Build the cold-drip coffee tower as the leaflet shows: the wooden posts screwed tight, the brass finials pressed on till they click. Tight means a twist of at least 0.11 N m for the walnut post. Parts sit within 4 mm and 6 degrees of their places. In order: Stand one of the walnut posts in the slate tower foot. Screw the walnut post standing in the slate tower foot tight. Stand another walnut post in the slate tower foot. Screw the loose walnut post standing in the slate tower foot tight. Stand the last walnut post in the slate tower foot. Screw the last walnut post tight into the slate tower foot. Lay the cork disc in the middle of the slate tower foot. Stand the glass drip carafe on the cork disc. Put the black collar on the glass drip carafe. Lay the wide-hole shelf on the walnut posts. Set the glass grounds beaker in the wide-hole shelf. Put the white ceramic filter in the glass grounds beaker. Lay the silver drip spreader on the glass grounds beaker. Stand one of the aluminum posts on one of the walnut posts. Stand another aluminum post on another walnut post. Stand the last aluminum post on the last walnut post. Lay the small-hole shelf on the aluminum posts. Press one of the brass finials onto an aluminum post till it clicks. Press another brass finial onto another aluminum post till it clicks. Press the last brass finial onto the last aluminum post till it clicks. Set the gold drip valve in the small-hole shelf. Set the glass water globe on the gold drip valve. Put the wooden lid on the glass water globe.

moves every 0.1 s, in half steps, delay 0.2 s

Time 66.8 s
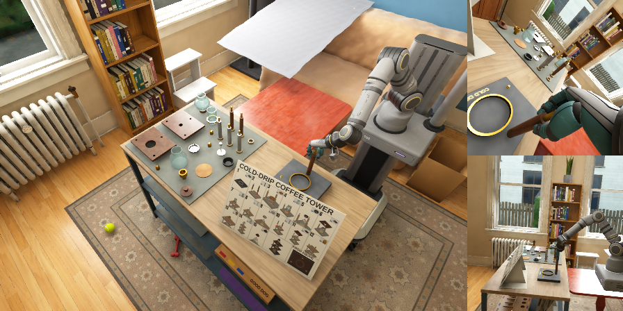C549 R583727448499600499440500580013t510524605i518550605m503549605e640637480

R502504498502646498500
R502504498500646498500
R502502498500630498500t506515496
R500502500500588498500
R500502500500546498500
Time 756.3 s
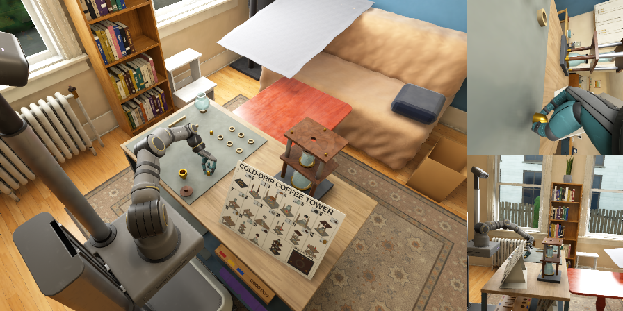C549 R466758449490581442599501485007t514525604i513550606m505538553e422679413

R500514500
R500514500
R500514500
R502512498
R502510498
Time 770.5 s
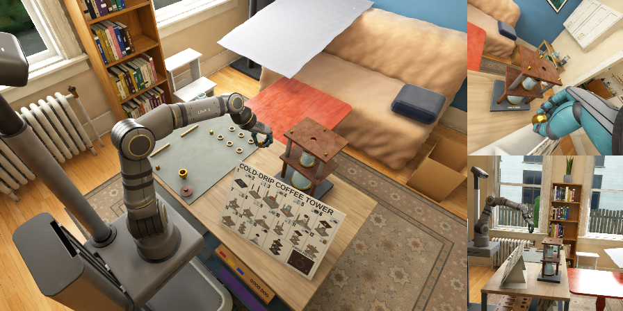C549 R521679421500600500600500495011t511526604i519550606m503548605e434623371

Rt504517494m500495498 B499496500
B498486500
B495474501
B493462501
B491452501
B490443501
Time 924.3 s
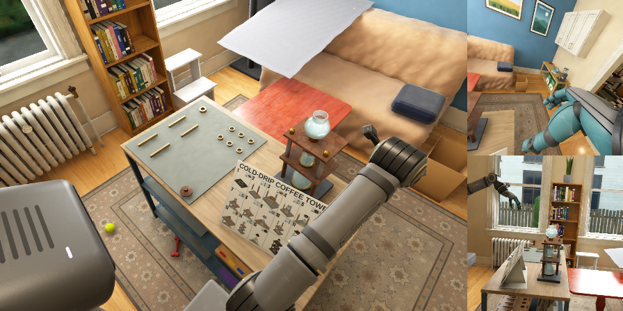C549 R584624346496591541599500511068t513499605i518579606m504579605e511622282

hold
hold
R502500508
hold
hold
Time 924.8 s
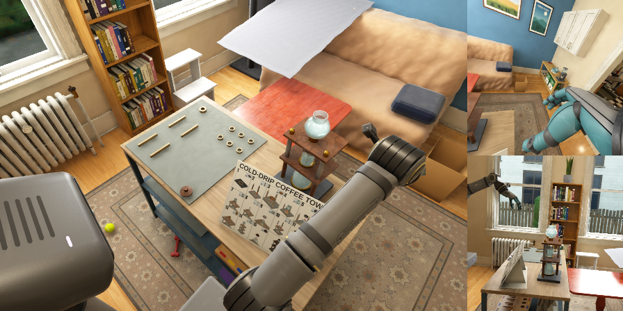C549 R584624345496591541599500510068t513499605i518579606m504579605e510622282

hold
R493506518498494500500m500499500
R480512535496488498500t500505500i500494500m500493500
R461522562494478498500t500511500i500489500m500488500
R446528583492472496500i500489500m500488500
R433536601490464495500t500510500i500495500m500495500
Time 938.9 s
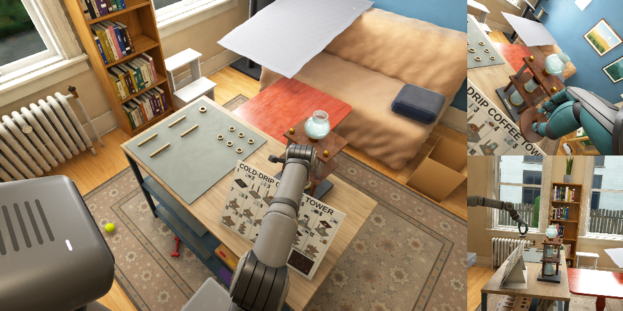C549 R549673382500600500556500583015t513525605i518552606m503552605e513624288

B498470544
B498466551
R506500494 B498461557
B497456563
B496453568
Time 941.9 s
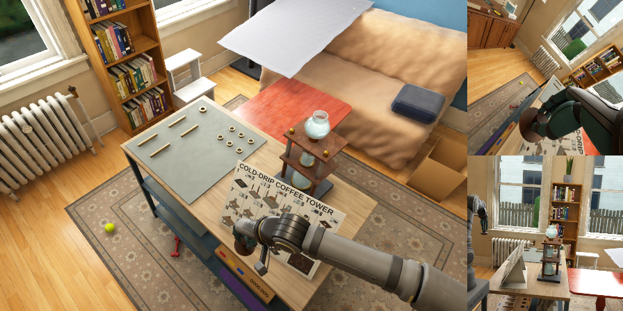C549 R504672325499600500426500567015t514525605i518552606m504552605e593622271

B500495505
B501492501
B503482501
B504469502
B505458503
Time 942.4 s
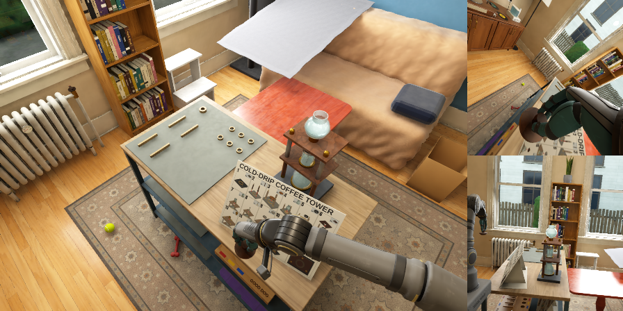C549 R505672326500600500425500566015t514525605i518552606m504552605e596622274

B507448504
B508441505
B509434505
B509430505
B510428506
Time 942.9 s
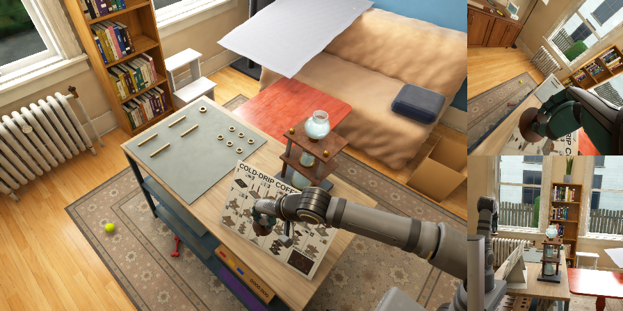C549 R521672345500600500424500565015t514525605i518552606m504552605e612622295

B510429506
B510432506
B509436505
B508442504
B506451504
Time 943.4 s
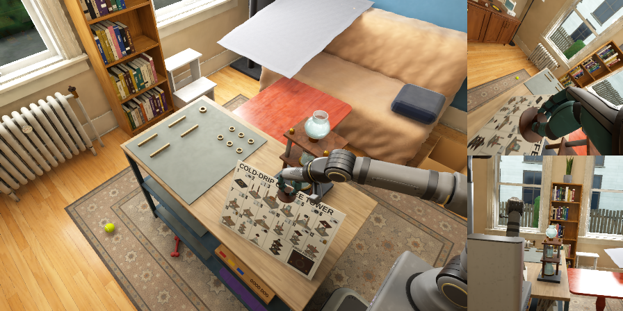C549 R540672371499600500422500563015t514525605i518552606m504552605e633622322

B505461503
B504472502
B502483501
B502490501
B505485501
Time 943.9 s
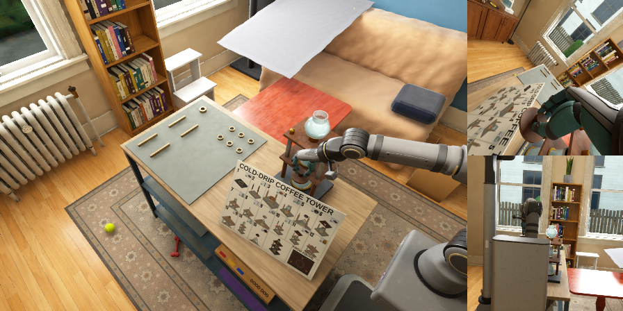C549 R551672385499600500422500562015t514525605i518552606m504552605e644622337

B511472501
B515461501
B515459501
B512468501
B506484501
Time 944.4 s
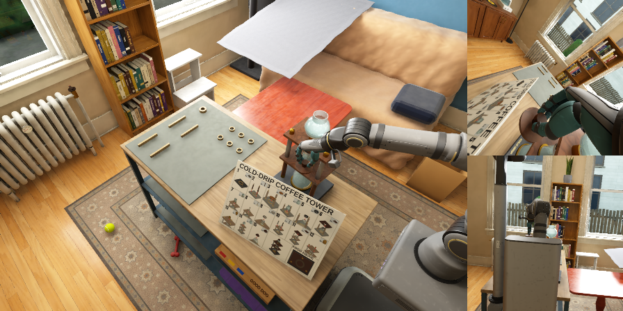C549 R557672399499600500422500562015t514525605i518552606m504552605e650622350

hold
R496502492
hold
hold
hold
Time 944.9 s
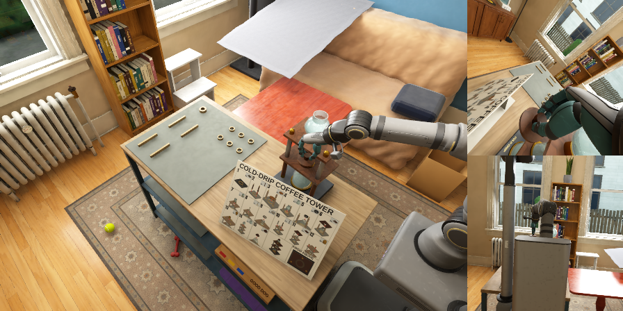C549 R558672401500600500422500562015t514525605i518552606m504552605e651622354

hold
R506488508
R513470519500502500500
R522444535500504500500
R530424546500506500500
R535408556500506500500
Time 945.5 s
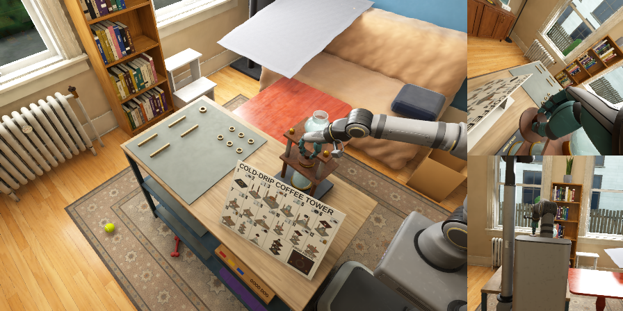C549 R559670403500600500422500562015t514525605i518552606m504552605e652622354

R539398562500508500500
R543396568500514500500
R546402576500522500500
R545418590500526500500
R541442602500528500500
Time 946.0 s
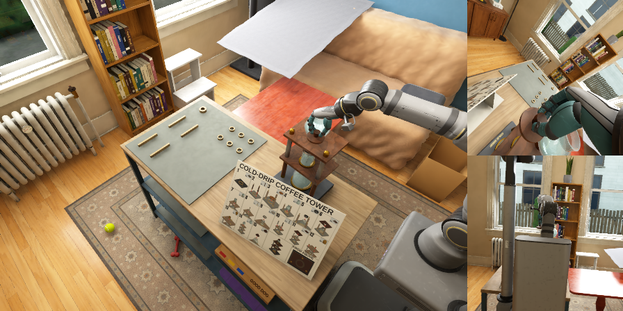C549 R566651414499600500426500567015t514525605i518552606m504552605e651623358

R531478604500524500500
R519510593500518500500
R511532565
R506538538t500513496i499490497m500497500
R503530516
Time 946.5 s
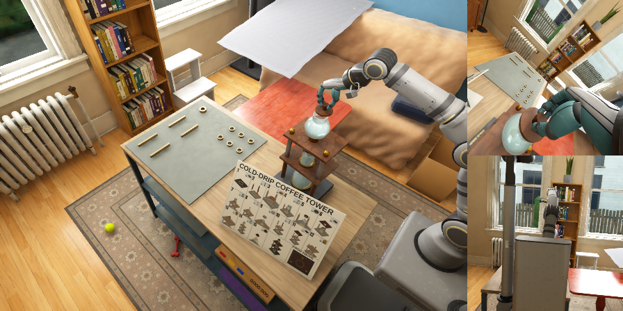C549 R572643433499600499437500578015t514525605i518552606m504552605e645628368

hold
hold
hold
hold
hold
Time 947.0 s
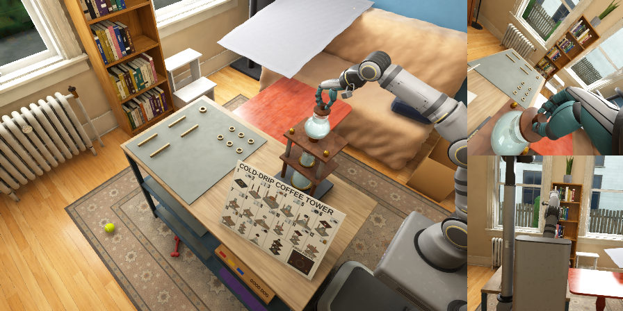C549 R572647436499600500438500579015t513525605i518553606m504553606e646628368

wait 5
R504504500
hold
hold
hold
Rt502512497m500496498
hold
hold
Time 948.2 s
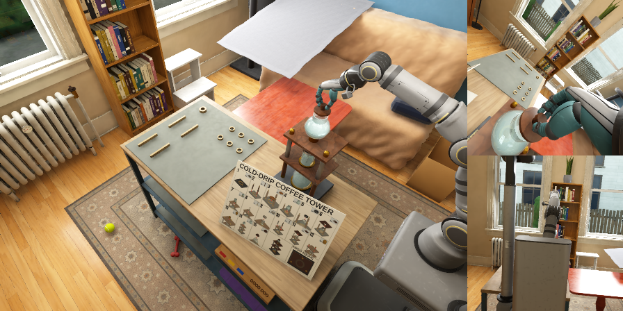C549 R573647436499600500438500579015t513525605i518553606m503553606e646628368

R500504498
R498508494
R498510494
R498514494
R500516498
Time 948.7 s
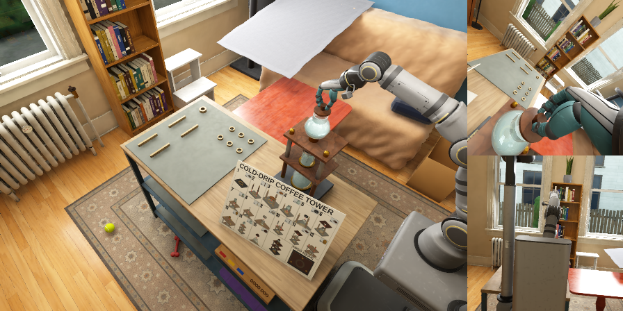C549 R573647435499600500438500579015t513525605i518552606m503552606e647627367

R500518500
R502518500
R502516500
R502514500
hold
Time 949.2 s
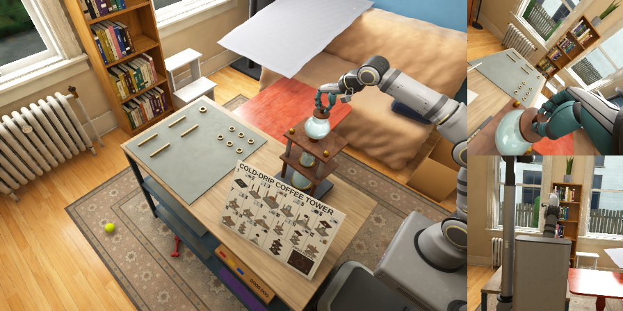C549 R572650435499600500438500579015t513525605i518552606m503552606e647627366

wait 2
Rt501510497i499493498m500498499
Rt500503499i500498499m500499499
Rt500499500i500501500m500501500
Rt500499500i500501500m500501500
Rt500498500i500502500m500502500
Rt500498500i500502500m500503500
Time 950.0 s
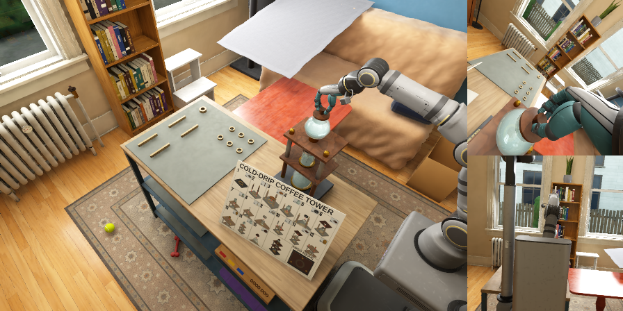C549 R572651435499600500438500579018t513523605i518554606m503553605e648627366

Rt500495500i500507500m500506500
Rt500491500i500511500m500510500
Rt500493500i500509500
hold
hold
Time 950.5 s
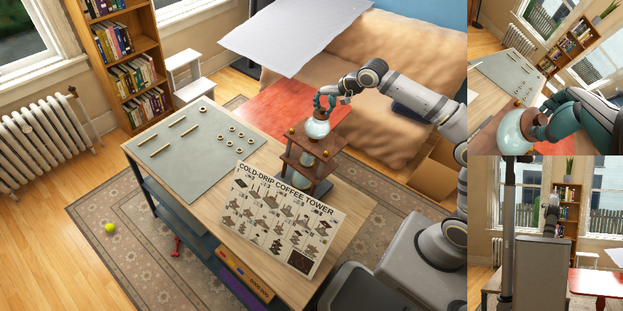C549 R572651435499600500438500579035t513515605i518564606m503563605e648627366

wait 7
R500498500
R500486500
R500468500
R502448494
R505434482
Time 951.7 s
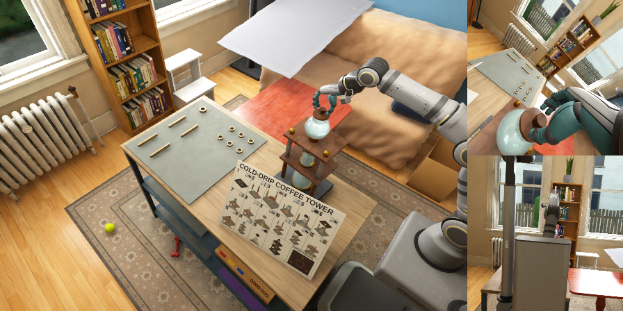C549 R572649435499600500438500579038t513514605i518565606m503564605e647627366

R510432452
R516440423
R523454397
R528466385
R528478391
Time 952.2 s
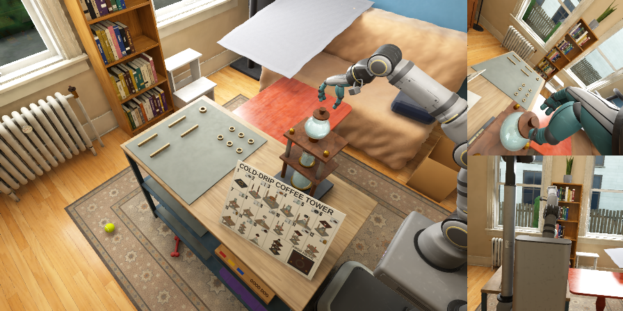C549 R574637425499600500438499579038t513514605i518565606m503564605e648625362

R527486407
R522492431
R514496453
R509500474
hold
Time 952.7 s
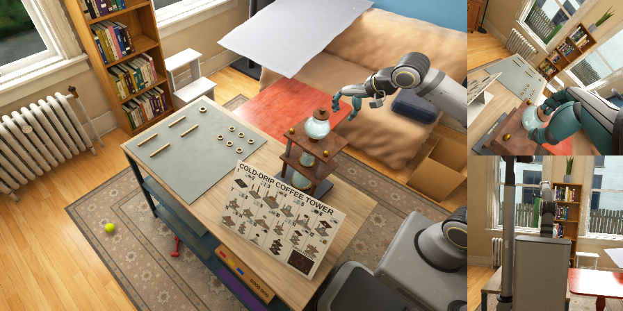C549 R579633407499600500438499579038t513514605i518565606m503564605e657620349

hold
hold
hold
hold
hold
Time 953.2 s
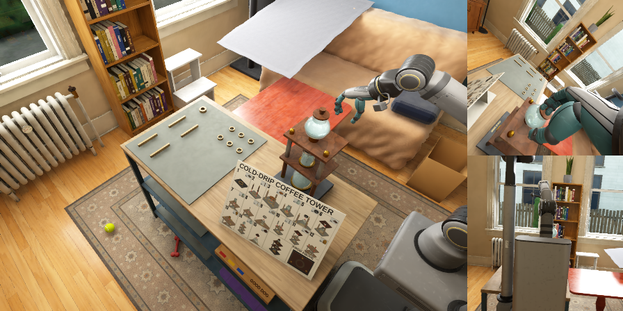C549 R579633405499600500438500579038t513514605i518565606m503564605e658620348

hold
hold
hold
hold
hold
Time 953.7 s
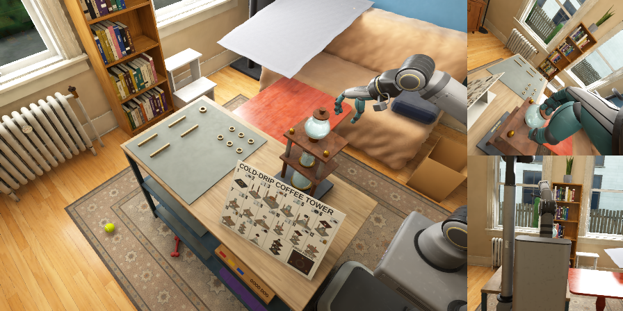C549 R579633405499600500438500579038t513514605i518565606m503564605e658620348

done
